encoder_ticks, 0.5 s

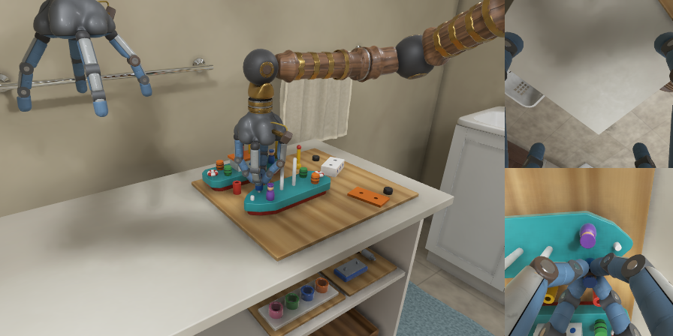R joints 22 63 -93 100 63 -92 34, 589 49 96, 0 0 -100, 71 71 0, 11, tips 0 -14 179, 16 0 178, 1 17 179, -14 0 179. L joints 68 101 -94 107 -80 83 -52, 639 414 348, 0 0 -100, 0 -100 0, 195, tips 0 110 179, 110 0 179, 0 -110 179, -110 0 179. Torso joints 412. Camera -105 504 501, 77 -48 -42, -53 -85 0
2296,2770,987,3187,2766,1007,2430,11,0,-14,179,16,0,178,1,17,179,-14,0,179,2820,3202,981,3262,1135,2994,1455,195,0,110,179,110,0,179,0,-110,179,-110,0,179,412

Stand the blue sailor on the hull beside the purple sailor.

2296,2764,982,3180,2759,1013,2426,0,0,-8,176,9,1,175,0,7,174,-5,0,175,2820,3202,981,3262,1135,2994,1455,195,0,110,179,110,0,179,0,-110,179,-110,0,179,412
